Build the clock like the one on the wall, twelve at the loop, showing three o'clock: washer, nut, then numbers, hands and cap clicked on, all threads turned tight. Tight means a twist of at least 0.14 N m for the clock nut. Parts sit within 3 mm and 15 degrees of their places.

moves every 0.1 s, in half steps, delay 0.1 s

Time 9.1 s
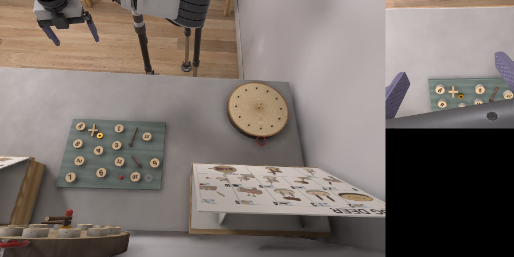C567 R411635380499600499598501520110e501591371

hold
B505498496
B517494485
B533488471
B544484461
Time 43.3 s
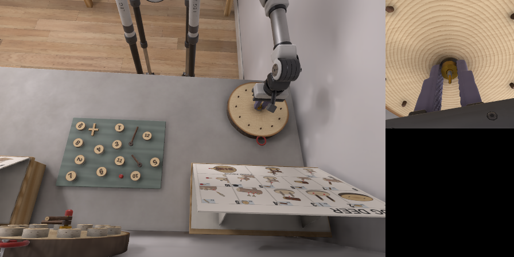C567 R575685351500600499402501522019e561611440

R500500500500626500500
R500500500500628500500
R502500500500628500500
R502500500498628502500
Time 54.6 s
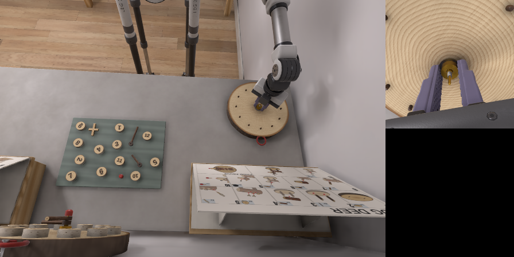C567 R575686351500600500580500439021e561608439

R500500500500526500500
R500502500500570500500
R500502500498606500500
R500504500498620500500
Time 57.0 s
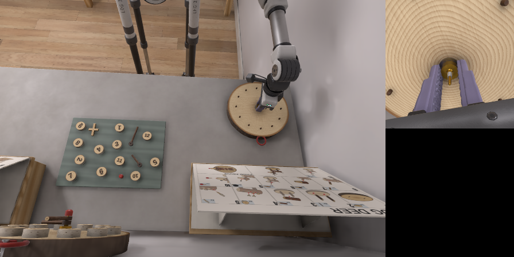C567 R575686351500600500541500591020e561613440

R502504500498618500500
R500504500500608500500
R500504502500594500500e500482494
R502502504500560500500e498468498
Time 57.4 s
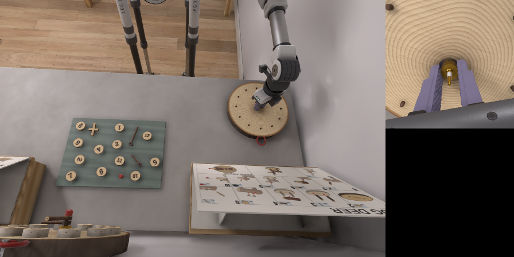C567 R575686351500600500593500538020e561613440

hold
hold
hold
R502502502502502500510
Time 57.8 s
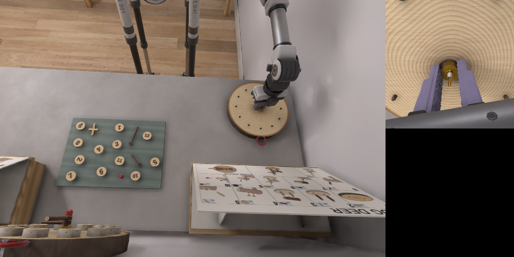C567 R575686352500600499598500520020e561610440

R502502502502502500509
hold
hold
hold
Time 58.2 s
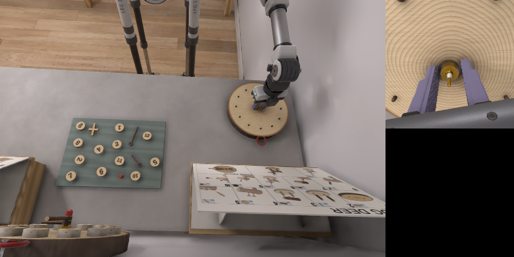C567 R575686352500600500598500519029e561610440

hold
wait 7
R500486500498488498500
R498466500498476498511
R486440497500470500500
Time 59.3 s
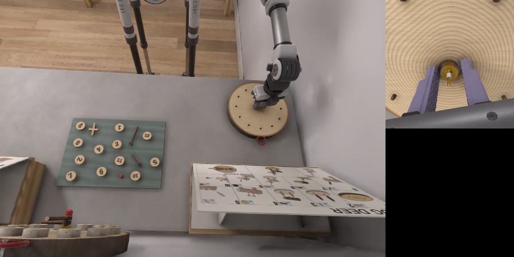C567 R575684352501600499596499527029e561608441

R466428494500472500500
R423442486500482500500
R383470480500492500500
R359492475502494502500
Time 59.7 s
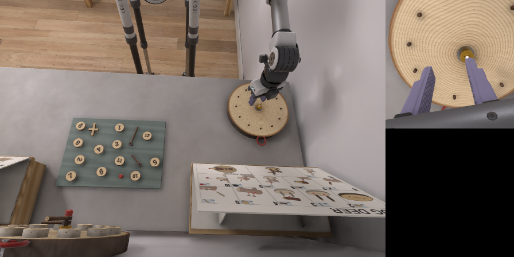C567 R562673349501600499592499539040e560601440

R355500472502488500500
R355502472500482500500
R355502474500478500500
R357500475500476502500
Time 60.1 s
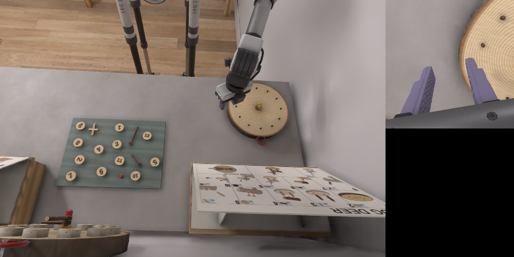C567 R536673345501600499588499547040e559598433

R357500474500476502500
R357500473500474500500
R357500472500474500500
R357500472500474500500
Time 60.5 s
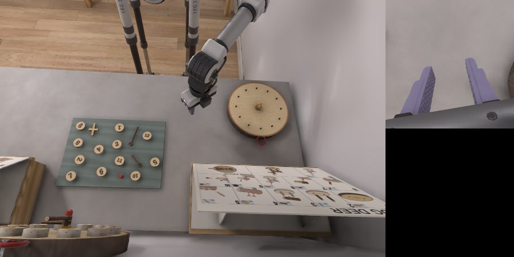C567 R504673339501600499577499563040e556594411

R357502475500474502500e462498384
R357502474500474500500e450502377
R357502473500476500500
R357502471500476500500
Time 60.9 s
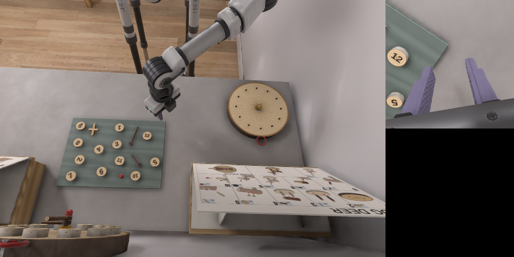C567 R475673334501600500565499576040e546594386

R357504473500474502500
R359514473498474500500
R365526475498476500500
R393544478500478500500
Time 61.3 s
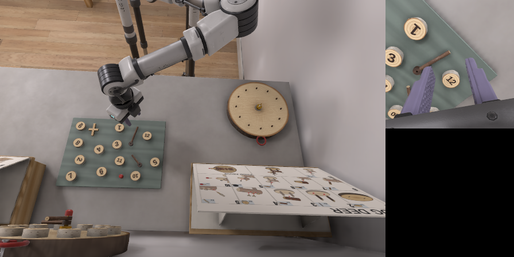C567 R447676328501600500552500586040e527595364

R427554484500480502500
R464546492500486502500
R486530497
hold
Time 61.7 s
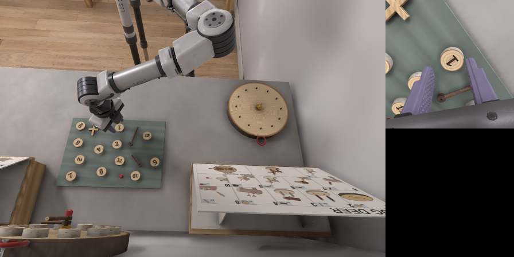C567 R436684326501600500543500590040e519601356

hold
R502500500
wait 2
R504512502
R506524504
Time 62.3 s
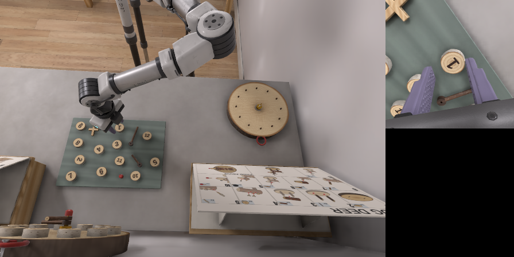C567 R437685326500600500543500590040e519601356

R506534504
R502532502
R500522500
hold
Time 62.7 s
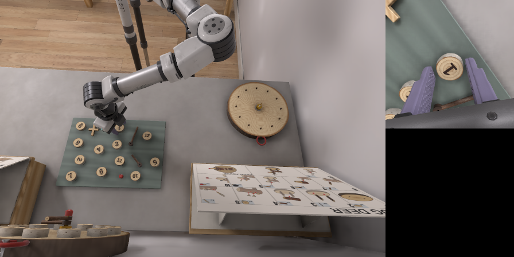C567 R438691327500600500543500590040e519604356

hold
R500500500500500500482
hold
hold
hold
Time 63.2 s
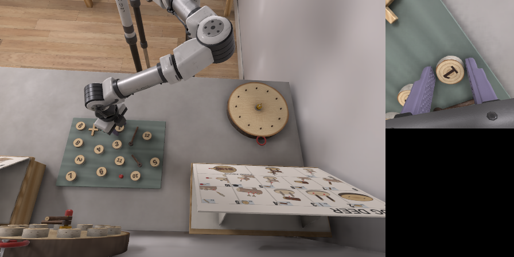C567 R437692327500600500543500590033e519604356

hold
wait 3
R500484500
R502466500
R514436501
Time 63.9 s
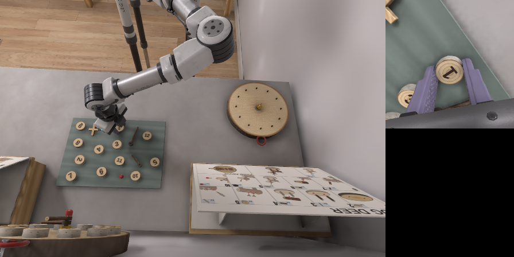C567 R437690327500600500543500590033e519603356

R532418502
R568416504
R602430507
R630458507
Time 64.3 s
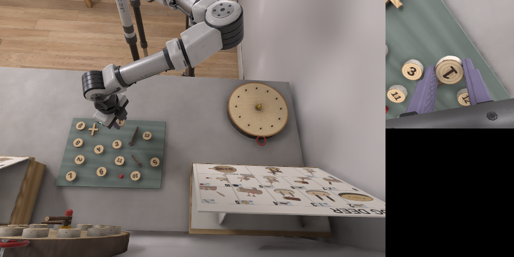C567 R447675327500600499543500590033e530594366

R640480507
R642496505
R642498505500500500500
R644500506
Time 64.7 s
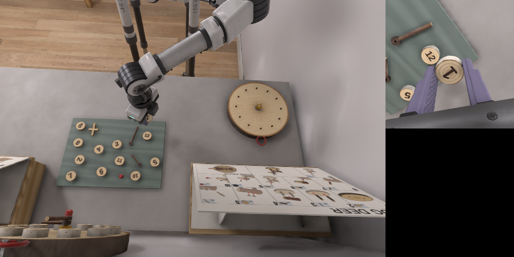C567 R474671328500600500543500590033e546593387

R644500506
R644502506500500500500
R644500506
R644500506
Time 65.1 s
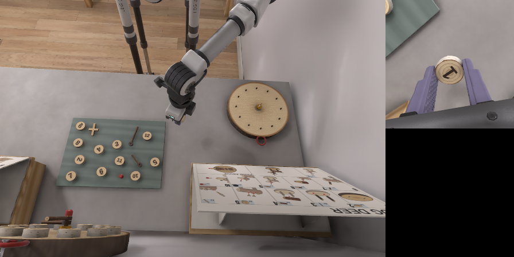C567 R503671330500600500543501590033e555594406

R642500505
R642500505
R644500504
R644500504
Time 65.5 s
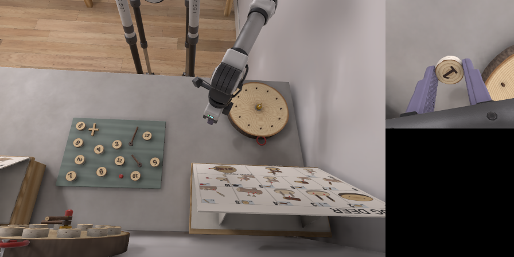C567 R532671331500600500543500590033e558597418

R638502503
R618502504
R590504503
R554506503
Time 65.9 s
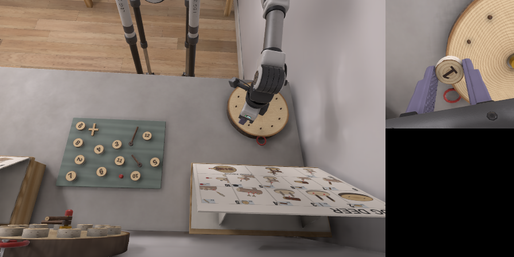C567 R558671332500600500543500590033e559600422

R528508499498500500500
hold
hold
R498500500
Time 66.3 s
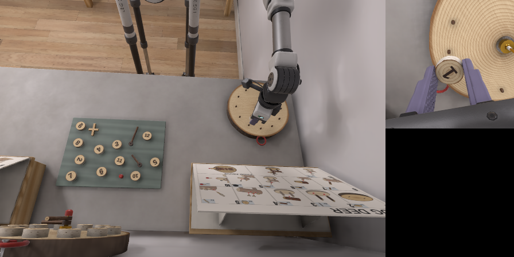C567 R564672332500600499543501590033e560601422

hold
hold
R500530500
R498558498
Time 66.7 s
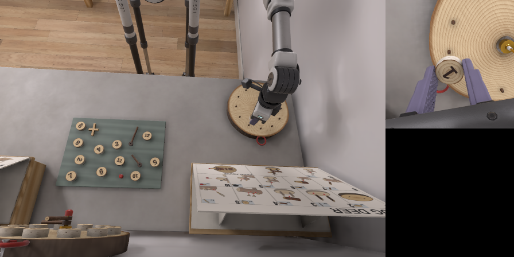C567 R564673332500600499543501590033e560602422

R498566498
R498550498
R500532500
R500522500
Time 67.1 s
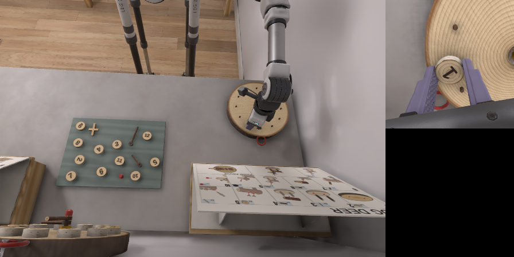C567 R563684332500600499543501590033e560607421

R500510500
hold
hold
hold
R500514500
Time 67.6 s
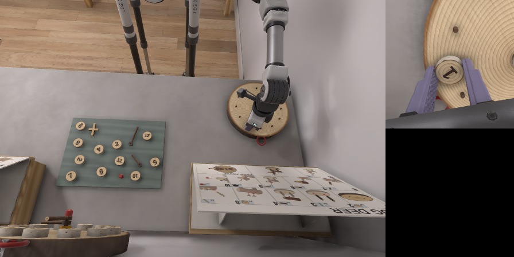C567 R563686332500600499543501590033e561608421

R500526500
R500526500
R500526500
hold
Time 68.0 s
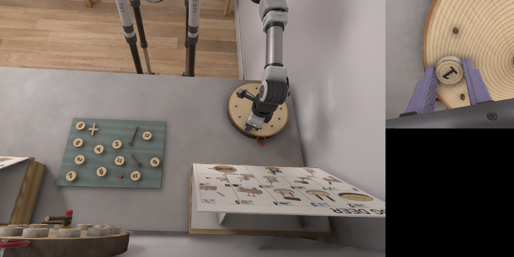C567 R563687332500600499543501590033e561609421

hold
R500522500
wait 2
R500510500
R500500500
R500498500
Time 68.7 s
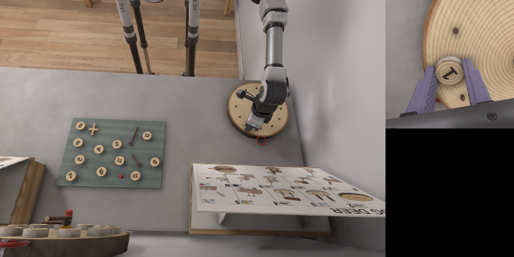C567 R563687332500600499543500590033e561608421

hold
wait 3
R500496500500502500510
R500496500500502500508
hold
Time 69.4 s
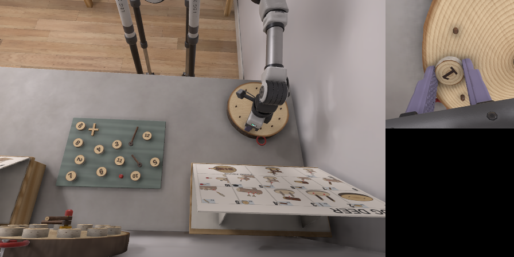C567 R563687332501600500544500590034e561608421

hold
R500502500
hold
hold
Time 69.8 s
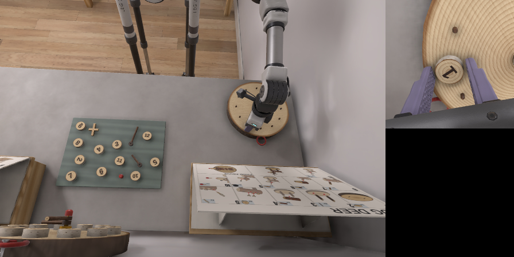C567 R563687332500600499544500590041e561608421

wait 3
R500486500
R496468500502498500500
R482442495502492500500
R460430490500486500500
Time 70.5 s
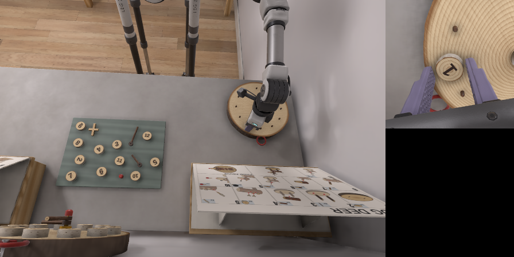C567 R563683332500600500543500590041e560605421

R423442482500482500500
R391464476500480500500
R369486469500480500500
R368496467500480500500
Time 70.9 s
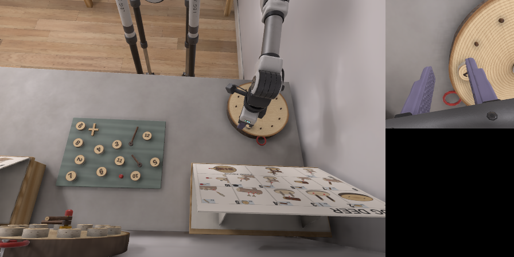C567 R546673328500600500531500595041e558598416

R365500469502480500500
R367500469502480500500
R367500469500480500500
R367502469500480500500
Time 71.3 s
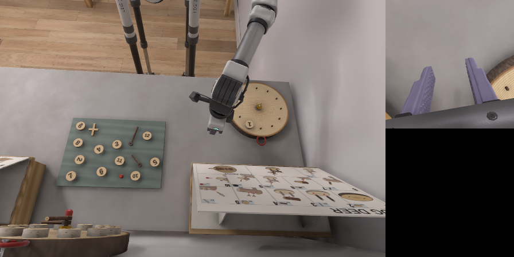C567 R519672321501600500518500598041e554596401

R367502469500480502500
R368500467500480502500
R368500467500478500500
R365500469500480500500
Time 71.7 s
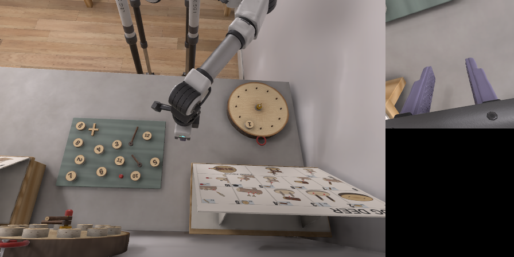C567 R493672315500600500504500600041e545595384

R367500469500480500500
R368500467498480500500
R368500467498480500500
R368500467500480500500
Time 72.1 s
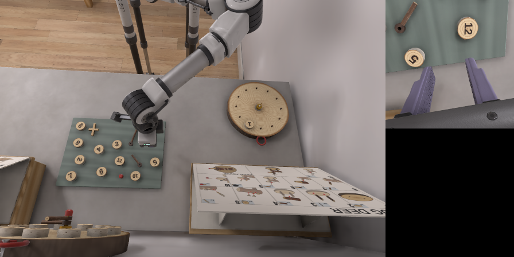C567 R466673309500600500490500599041e530595366

R367500469500480500500
R368500467500480500500
R366502467498480500500
R368506467498480500500
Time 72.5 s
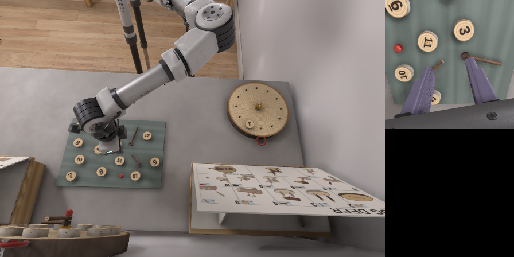C567 R439673302501600501476500597041e509597352

R367516469498480500500
R375526469500480502500
R401544477500482502500
R435554483498484500500
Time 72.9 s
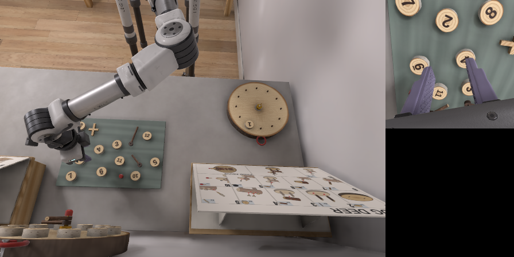C567 R416675297500600500464500593041e491601345

R468546490498490500500
R488528495
R500514498
hold
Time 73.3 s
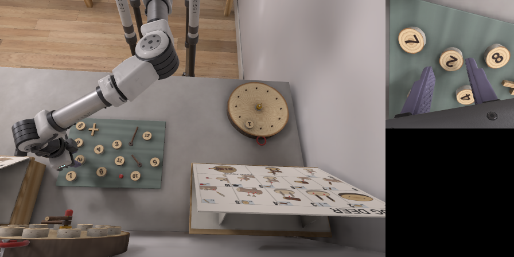C567 R407684295500600500457500590041e482607342

R502500500
hold
hold
R500512502
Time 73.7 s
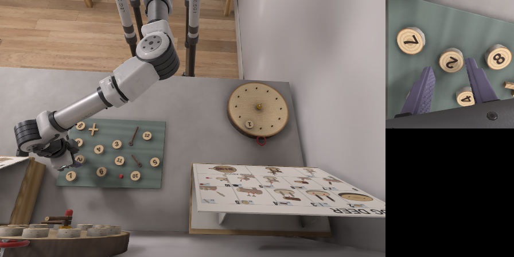C567 R407685295500600500457500590041e483606342

R500526504
R500536504
R500534502
R500524500
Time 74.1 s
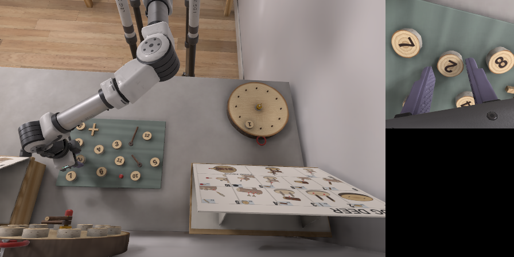C567 R407690296500600500457500590041e482609342

R500510500
hold
R500500500500500500481
hold
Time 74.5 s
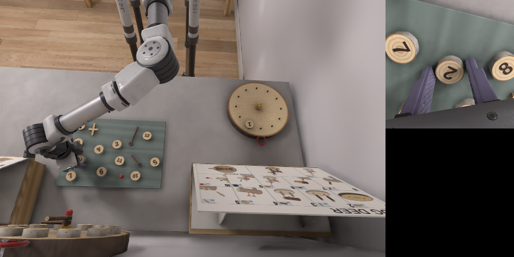C567 R407692296500600500457500590041e482610342

R500500500
hold
hold
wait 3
R500484500
